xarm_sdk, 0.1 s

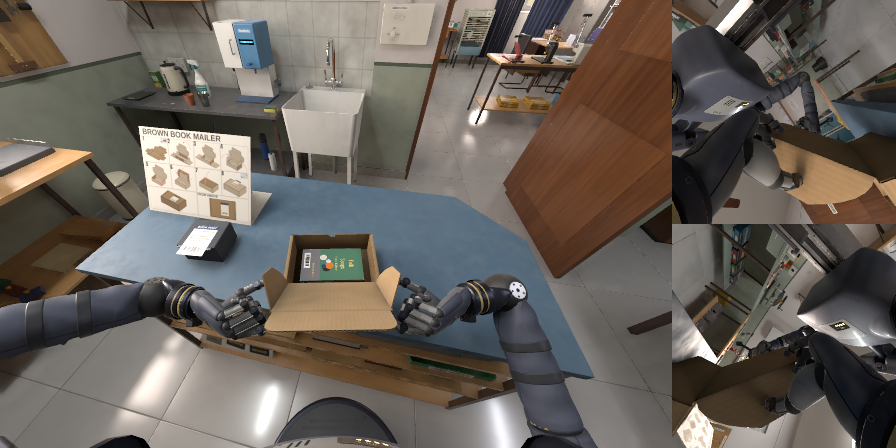R 336 -112 162, 44 90 -1, -89 44 4, 50, tips 15 2 124, 16 91 125, 6 44 74, -10 40 66, -22 39 60. L 332 127 165, 47 -88 -1, 88 47 -4, 50, tips 15 -2 124, 15 -91 126, 6 -44 75, -10 -40 67, -22 -39 60. Base. Head 0 46. Camera 131 0 588, 70 0 -72, 0 -100 0
right.set_servo_cartesian([336.0, -111.7, 162.3, 104.3, 87.6, 167.9])
right.set_gripper_position(441)
right.move_thumb(14.9, 2.4, 124.1)
right.move_index(15.5, 90.9, 125.4)
right.move_middle(6.1, 43.5, 74.4)
right.move_ring(-9.9, 40.0, 66.1)
right.move_little(-21.7, 39.2, 59.8)
left.set_servo_cartesian([331.6, 127.4, 164.5, -106.9, 87.5, -168.9])
left.set_gripper_position(440)
left.move_thumb(15.2, -2.4, 124.2)
left.move_index(14.5, -90.7, 125.6)
left.move_middle(6.4, -43.6, 74.5)
left.move_ring(-9.9, -40.1, 66.6)
left.move_little(-21.7, -39.0, 60.1)
base.move(0.0, 0.0, 0.0)
head.move(0.0, 45.8)

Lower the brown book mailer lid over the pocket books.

right.set_servo_cartesian([351.1, -98.6, 175.7, 105.6, 82.0, 169.1])
right.set_gripper_position(435)
right.move_thumb(15.2, 2.9, 124.4)
right.move_middle(6.1, 43.5, 73.6)
right.move_ring(-10.0, 40.1, 65.4)
right.move_little(-21.6, 39.2, 59.9)
left.set_servo_cartesian([347.7, 113.4, 178.1, -104.1, 81.8, -166.0])
left.set_gripper_position(438)
left.move_thumb(15.1, -2.6, 124.1)
left.move_index(14.5, -90.8, 125.6)
left.move_middle(6.4, -43.7, 74.0)
left.move_ring(-10.0, -40.1, 66.7)
left.move_little(-21.5, -39.0, 60.2)
